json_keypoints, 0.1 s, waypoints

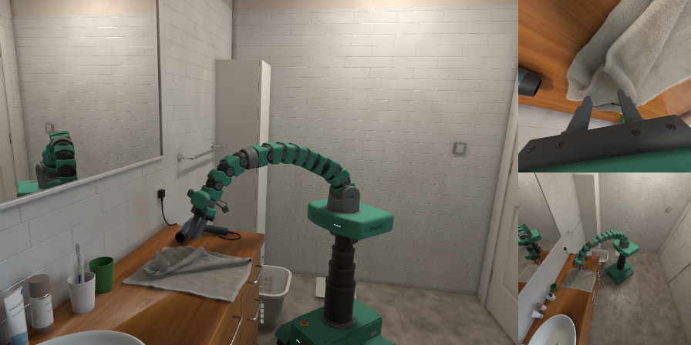R 848 -29 287, 42 1 -91, -4 100 -1, 45. Camera 1345 1153 799, -55 -81 -20, -83 55 3
{"arm": {"points": [797.5, -30.4, 395.7, 849.7, -61.9, 287.2, 847.0, 3.5, 286.7]}}

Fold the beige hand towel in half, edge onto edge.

{"arm": {"points": [784.1, -20.7, 401.8, 833.0, -49.3, 291.1, 827.0, 15.8, 290.9]}}
